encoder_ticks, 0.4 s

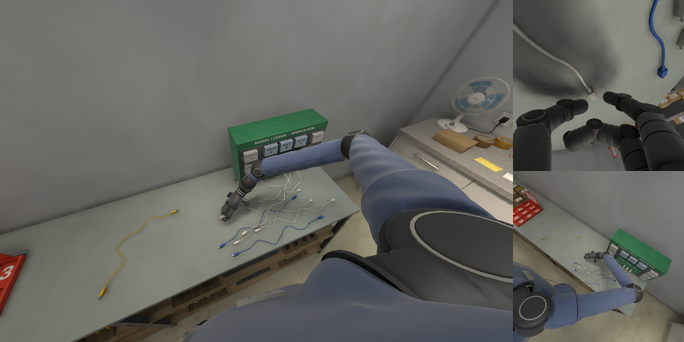R joints 62 44 -100 98 -33 8 -16, 648 -52 40, -5 67 -74, -87 34 37, 1, tips 0 -28 170, 15 17 178, -15 -25 119. Torso joints 931. Base. Head -24 47. Camera 131 -39 926, 62 -27 -73, -40 -92 0
2754,2551,907,3166,1671,2134,1867,1,0,-28,170,15,17,178,-15,-25,119,931,0,0,2048,1779,2582

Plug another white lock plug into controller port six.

2743,2545,906,3153,1679,2130,1858,1,0,-28,170,15,17,178,-15,-25,119,931,0,0,2048,1780,2582
